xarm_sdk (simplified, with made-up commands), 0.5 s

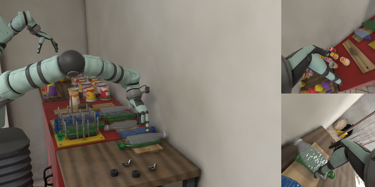R 549 -466 86, 0 0 -100, -19 -98 0, 59, tips 13 -9 104, 13 87 104, 5 37 62. L 398 249 341, 0 0 -100, -100 0 0, 81, tips 13 10 103, 18 -89 104, 3 -90 105. Base. Camera -54 -1397 506, 52 82 -25, 84 -54 -2
right.set_servo_cartesian([548.7, -466.0, 86.2, 180.0, 0.0, -11.1])
right.set_gripper_position(621)
right.move_thumb(12.9, -9.4, 103.6)
right.move_index(13.2, 87.5, 104.4)
right.move_middle(5.4, 36.7, 62.1)
left.set_servo_cartesian([398.1, 249.0, 341.0, 179.9, -0.1, -90.0])
left.set_gripper_position(850)
left.move_thumb(12.7, 10.3, 103.3)
left.move_index(17.8, -89.0, 104.3)
left.move_middle(3.4, -89.5, 105.3)
base.move(0.0, 0.0, 0.0)

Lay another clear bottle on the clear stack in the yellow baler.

right.set_servo_cartesian([549.2, -465.2, 57.8, 179.9, 0.2, -12.5])
right.move_thumb(13.0, -8.6, 103.6)
right.move_index(13.2, 87.7, 104.7)
right.move_middle(5.4, 36.1, 62.6)
left.set_servo_cartesian([398.0, 249.1, 341.0, 179.9, -0.2, -90.0])
base.move(0.0, -0.2, 0.0)
